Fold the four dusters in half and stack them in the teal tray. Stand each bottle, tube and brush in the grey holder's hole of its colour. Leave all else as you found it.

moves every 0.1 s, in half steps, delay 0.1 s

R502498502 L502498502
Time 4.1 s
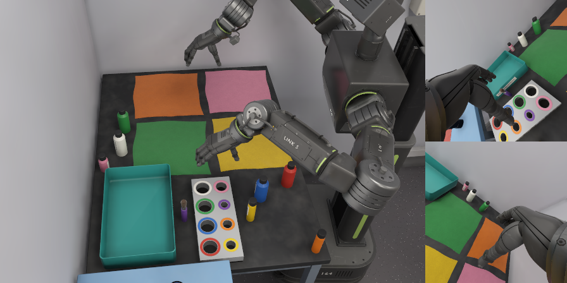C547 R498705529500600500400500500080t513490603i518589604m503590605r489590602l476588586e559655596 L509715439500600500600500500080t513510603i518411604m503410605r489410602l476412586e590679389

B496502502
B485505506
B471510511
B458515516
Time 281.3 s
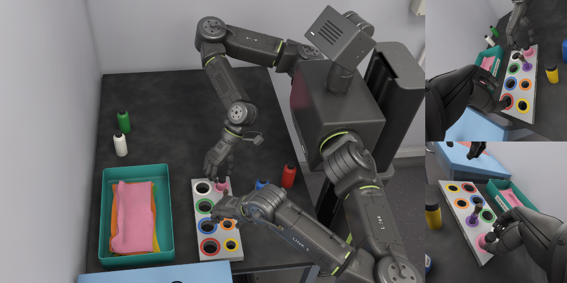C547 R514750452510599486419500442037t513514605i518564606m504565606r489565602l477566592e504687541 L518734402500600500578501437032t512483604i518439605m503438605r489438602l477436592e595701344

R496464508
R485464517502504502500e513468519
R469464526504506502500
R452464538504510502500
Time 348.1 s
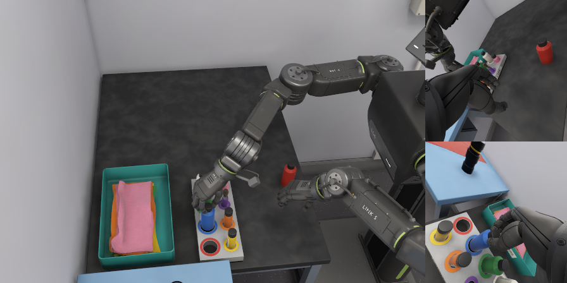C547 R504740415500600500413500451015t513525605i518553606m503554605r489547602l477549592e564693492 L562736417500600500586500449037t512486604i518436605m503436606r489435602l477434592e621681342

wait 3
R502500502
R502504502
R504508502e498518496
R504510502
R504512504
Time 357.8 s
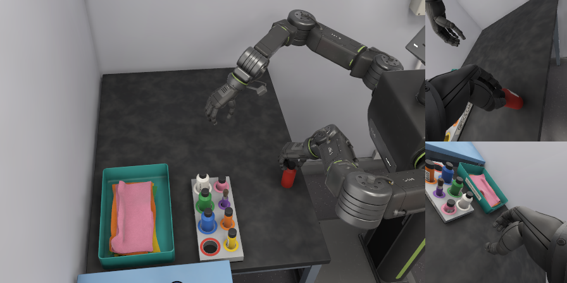C547 R513728490500600500411500455036t512515604i518564605m503564605r489564602l476566592e577691562 L567748463500600500584500445016t513478604i518448606m503448606r489453602l477452592e583677379

Li499507498
Lt501487497m501506498
hold
hold
hold
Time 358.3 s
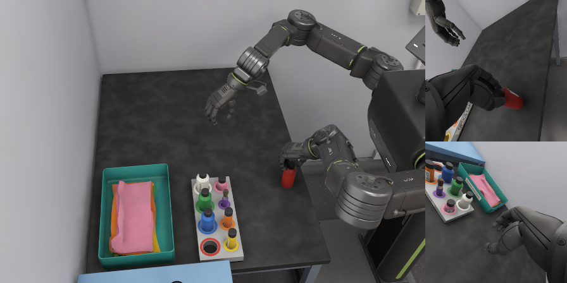C547 R513728490500600500411500455036t512515604i518564605m503564605r489564602l476566592e577691562 L567748463500600500584500445016t513477604i517448605m504448606r489454602l477453592e583677379

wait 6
L502498498
L502494498
L502488498t499488497m500507497
L502482500
L502478498
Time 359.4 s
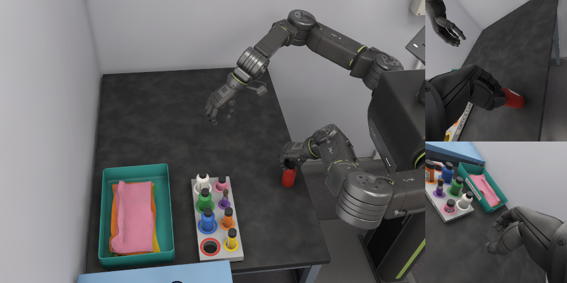C547 R513728490500600500411500455036t512515604i518564605m503564605r489564602l476566592e577691562 L567748462500600500584500445016t513477605i517448605m504448606r489454602l477453592e583676378

L500472498
L500468496t500486496
L498464496500498500500t501484496i500508498
L495462490t501483494i500509497m501508496
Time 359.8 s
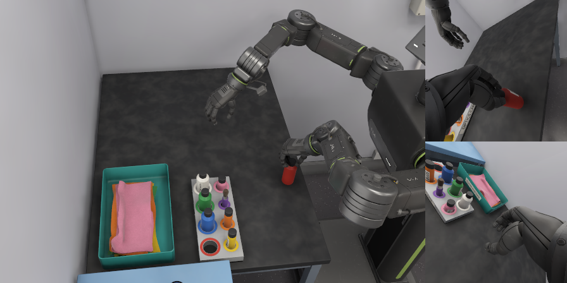C547 R513728490500600500411500455036t512515604i518564605m503564605r489564602l476566592e577691562 L567743462500600500584500445016t512477605i517448605m503448606r489454602l477453592e585674378

L491462485500496500500t501482494
L485460475500494500500
L480458467500492500500
L470458456500490500500e534480466
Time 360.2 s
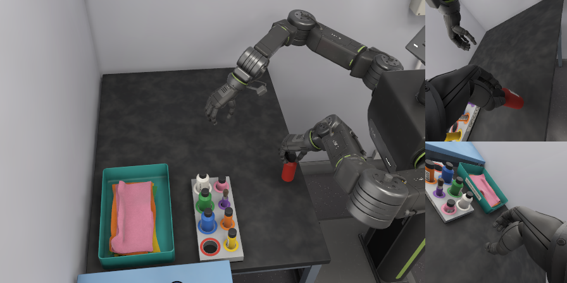C547 R513728490500600500411500455036t512515604i518564605m503564605r489564602l476566592e577691562 L565737460500600500585500447015t513476604i518448605m504448606r489454602l477453592e588670375

L465458448498488500500
L463460444498488500500
L461462442500486500500
L461466444500488502500
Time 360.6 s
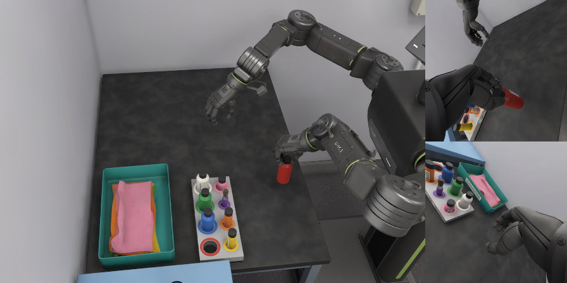C547 R513728490500600500411499455036t512515604i518564605m503564605r489564602l476566592e577691562 L559730452500600500588500453015t513476604i518448605m504448606r489454602l477453592e594667368

L461470446500486502500
L461472448498488500500
L459472448500486500500
L459472448500486500500
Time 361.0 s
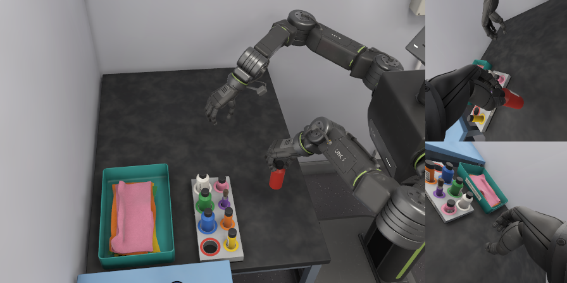C547 R513728489500600500411500455036t512515604i518564605m503564605r489564602l476566592e577691562 L552724442500600500592500460015t513476604i518448605m504448606r489454602l477453592e599668362

L459474446500486502500e519498483
L457476446498486502500
L457478448498486500500
L455480448500486500500
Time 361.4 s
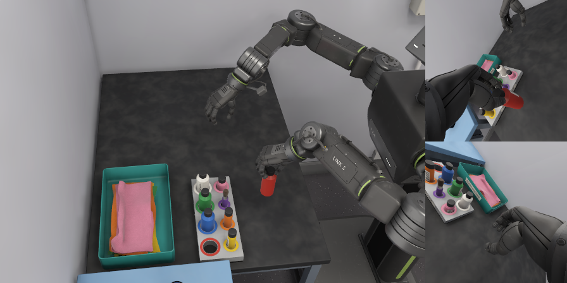C547 R513727489499600500411500455036t512515604i518564605m503564605r489564602l476566592e577691562 L544720432500600500595500468015t513476604i518448605m504448606r489454602l477453592e603668359

L455482448500486500500
L453486447500486502500
L452490451500486502500
L450496451500486502500
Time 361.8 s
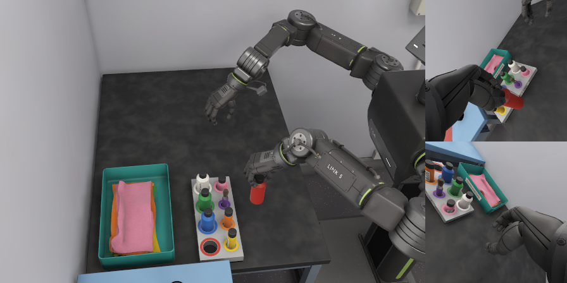C547 R513728489500600500411500455036t512515604i518564605m503564605r489564602l476566592e577691562 L535717423500600500597500476015t513476604i518448605m504448606r489454602l477453592e604669357

L448498451500486500500
L445498451498486500500t502483495m500510496e487504509
L442498453498486502500e483502513
L440498453498486502500e481504515
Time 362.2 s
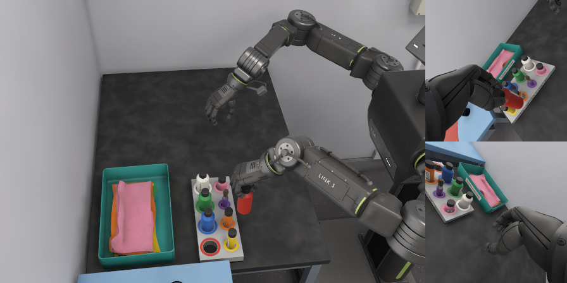C547 R513728489499600500411500455036t512515604i518564605m503564605r489564602l476566592e577691562 L526717414501600500599499484015t513476604i518448605m504448606r489454602l477453592e603671357

L440498455500486502500e479508515
L444498457500486502500
L448500463500488502500
L454506468500488502500
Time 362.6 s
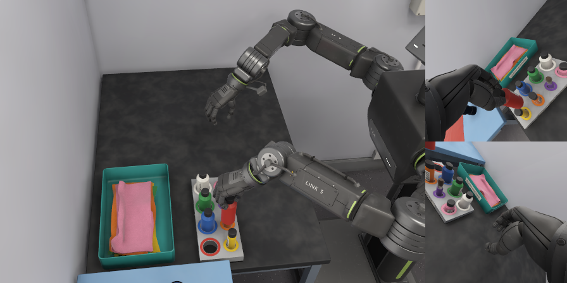C547 R513728489499600500411500455036t512515604i518564605m503564605r489564602l476566592e577691562 L515717406500600500600500492015t514477605i518448605m503449605r489454602l477453592e599672359

L459518474500488502500
L467534478498490502500
L477550485498492502500
L486556491
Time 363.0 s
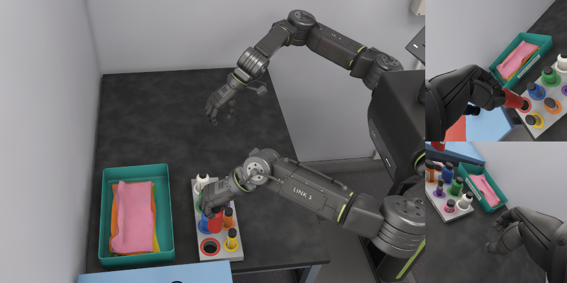C547 R513728489499600500411499455036t512515604i518564605m503564605r489564602l476566592e577691562 L507720401500600500600500499015t514477605i518448605m503449605r489454602l477453592e596674362

L494552496t499483495e488520503
L500546500e492512504
L502540500
L502534502
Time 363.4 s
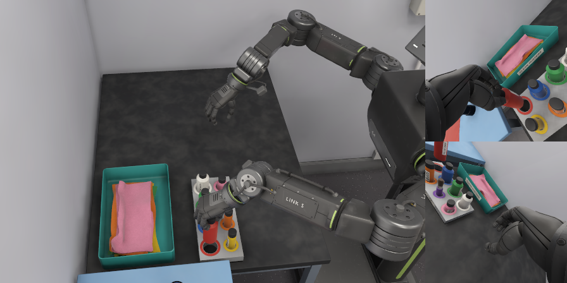C547 R513727489499600500411500455036t512515604i518564605m503564605r489564602l476566592e577691562 L505729400500600499600500501015t513477605i518448605m503449605r489454602l477453592e594678362

L502530500
L502526500
L504520500
L502512500
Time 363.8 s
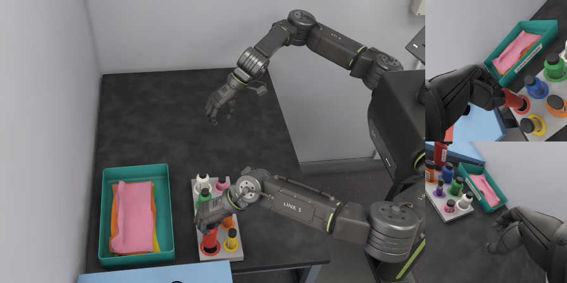C547 R513728489500600500411500455036t512515604i518564605m503564605r489564602l476566592e577691562 L505736400500600499600500501015t513477605i518448605m503449605r489454602l477453592e593680362

L502506500
hold
L504500500
hold
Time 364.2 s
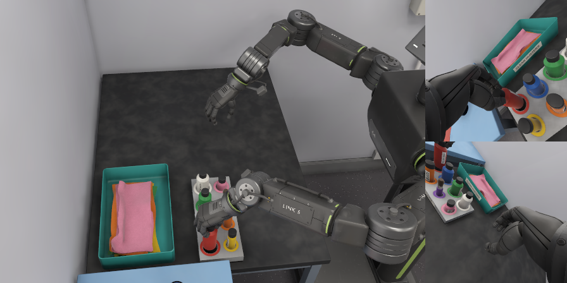C547 R513728489500600500411500455036t512515604i518564605m503564605r489564602l476566592e577691562 L505737400499600499600501501015t513477605i518448605m503449605r489454602l477453592e593681362

hold
L502498500
hold
L502500500
L504504500
L506506498
